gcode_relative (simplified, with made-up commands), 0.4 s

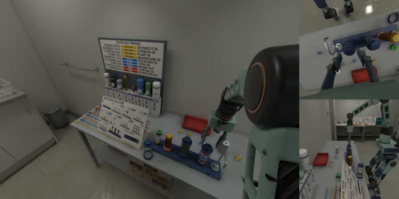R 474 48 232, 1 0 -100, -3 100 0, 58. Base. Camera 0 174 741, 75 37 -55, 44 -90 0

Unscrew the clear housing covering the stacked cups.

G91 G1 X0.1 Y0.2 Z-5.2 A0.1 B0.1 C-0.2 S58.4
